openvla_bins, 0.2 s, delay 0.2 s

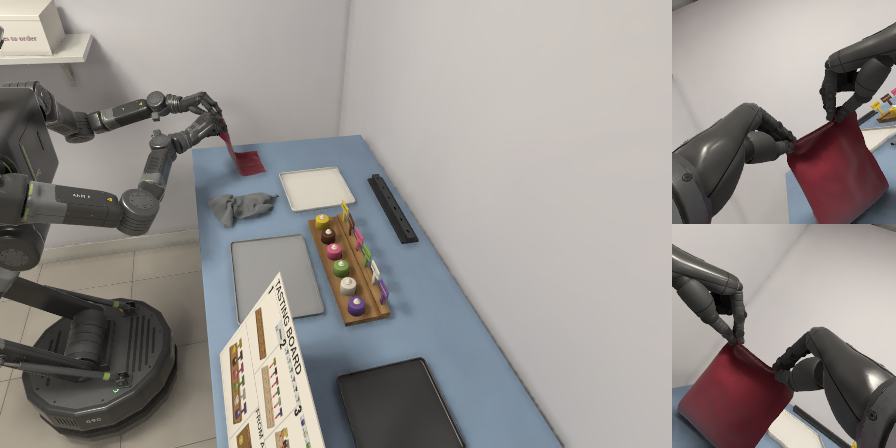R -396 -324 1491, 57 3 82, 43 -86 -27, 0, tips 14 40 125, 24 48 125, 7 51 126, -10 43 56, -22 42 51. L -430 -390 1563, 81 51 30, -57 57 58, 0, tips 17 -45 125, 27 -52 126, 6 -50 127, -10 -43 56, -22 -42 51. Base. Camera 1770, 7 -75 -66

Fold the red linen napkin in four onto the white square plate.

144 116 112 131 131 126 0 128 128 128 128 128 128 128 128 128 128 128 128 128 128 128 144 116 112 128 131 126 0 128 128 128 128 128 128 128 128 128 128 128 128 128 128 128 128 128 128
